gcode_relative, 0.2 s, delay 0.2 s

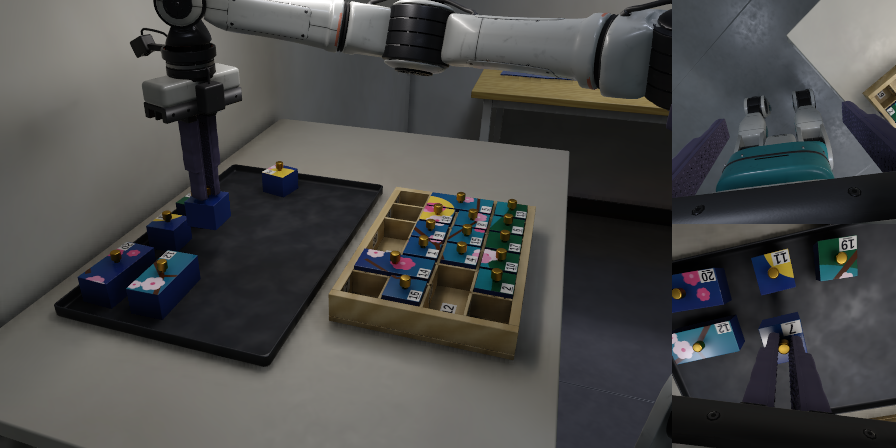R 403 -705 113, 0 1 -100, -96 -27 0, 12. L 301 -53 362, 0 0 -100, 0 -100 0, 128. Base. Camera 698 57 484, -50 -72 -48, -82 57 -1

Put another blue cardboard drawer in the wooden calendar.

T1 G91 G1 X-7.6 Y19.8 Z4.1 A0.2 B-0.4 C14.2 S0.5
